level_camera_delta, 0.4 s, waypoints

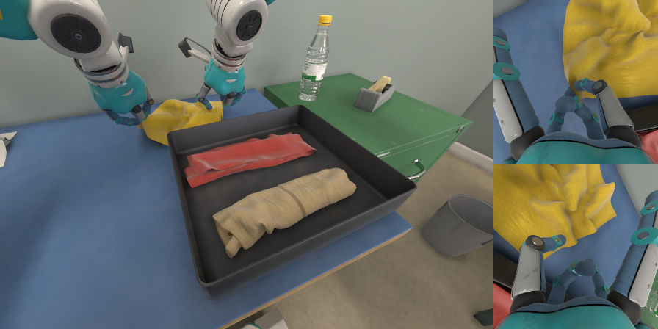R -64 205 441, -23 87 44, 89 1 45, 44, tips 0 -28 123, 98 0 106, 0 30 123, 17 0 79. L -234 204 366, -16 87 47, 69 -24 68, 0, tips 0 6 121, 98 0 107, 0 -7 122, 17 0 79. Base. Head -26 43. Camera 265, 0 68 73, 100 0 0

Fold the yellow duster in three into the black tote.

R526457487501511511501t500500500i499500500m500501500r500500501 L497460494507483494500t500492495i500500500m500508496r500500500 B500500500 E500500
